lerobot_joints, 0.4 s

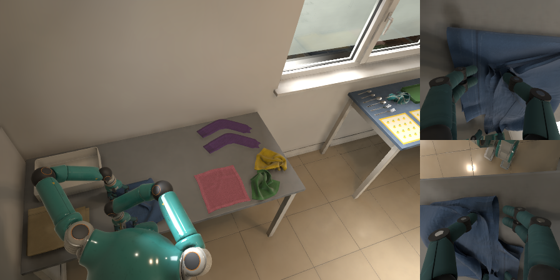R joints 117 -11 -105 81 105 -64 -11, 250 172 37, 9 -16 -98, -49 85 -19, 44, tips 0 -31 145, 12 30 146, -12 30 146. L joints 90 75 -109 109 -88 45 -11, 424 283 37, 8 -15 -99, 49 -86 17, 45, tips 0 32 146, 12 -30 147, -12 -30 147. Torso joints 487. Base. Camera -356 -276 1567, 65 6 -76, 17 -98 7
{"right_j1.pos": 117.0, "right_j2.pos": -10.6, "right_j3.pos": -104.6, "right_j4.pos": 81.5, "right_j5.pos": 104.8, "right_j6.pos": -63.9, "right_j7.pos": -11.0, "right_grip.pos": 35, "right_thumb_x.pos": 0.0, "right_thumb_y.pos": -31.4, "right_thumb_z.pos": 145.2, "right_index_x.pos": 11.5, "right_index_y.pos": 30.0, "right_index_z.pos": 146.4, "right_middle_x.pos": -11.5, "right_middle_y.pos": 29.8, "right_middle_z.pos": 146.2, "left_j1.pos": 89.9, "left_j2.pos": 74.8, "left_j3.pos": -108.8, "left_j4.pos": 108.7, "left_j5.pos": -87.9, "left_j6.pos": 44.8, "left_j7.pos": -11.4, "left_grip.pos": 35, "left_thumb_x.pos": 0.0, "left_thumb_y.pos": 31.7, "left_thumb_z.pos": 145.5, "left_index_x.pos": 11.5, "left_index_y.pos": -30.0, "left_index_z.pos": 146.7, "left_middle_x.pos": -11.5, "left_middle_y.pos": -30.1, "left_middle_z.pos": 146.8, "t1.pos": 486.6, "forward.pos": 0.0, "left.pos": 0.0, "turn_left.pos": 0.0}

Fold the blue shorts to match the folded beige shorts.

{"right_j1.pos": 114.3, "right_j2.pos": -7.2, "right_j3.pos": -103.5, "right_j4.pos": 84.7, "right_j5.pos": 102.4, "right_j6.pos": -58.0, "right_j7.pos": -11.1, "right_grip.pos": 35, "right_thumb_x.pos": 0.0, "right_thumb_y.pos": -31.6, "right_thumb_z.pos": 145.1, "right_index_x.pos": 11.5, "right_index_y.pos": 30.8, "right_index_z.pos": 146.0, "right_middle_x.pos": -11.5, "right_middle_y.pos": 30.5, "right_middle_z.pos": 146.0, "left_j1.pos": 92.3, "left_j2.pos": 71.6, "left_j3.pos": -110.3, "left_j4.pos": 107.4, "left_j5.pos": -88.6, "left_j6.pos": 52.7, "left_j7.pos": -8.3, "left_grip.pos": 35, "left_thumb_x.pos": 0.0, "left_thumb_y.pos": 30.8, "left_thumb_z.pos": 145.8, "left_index_x.pos": 11.5, "left_index_y.pos": -29.7, "left_index_z.pos": 146.6, "left_middle_x.pos": -11.5, "left_middle_y.pos": -31.0, "left_middle_z.pos": 147.0, "t1.pos": 486.6, "forward.pos": 0.0, "left.pos": 0.0, "turn_left.pos": 0.0}
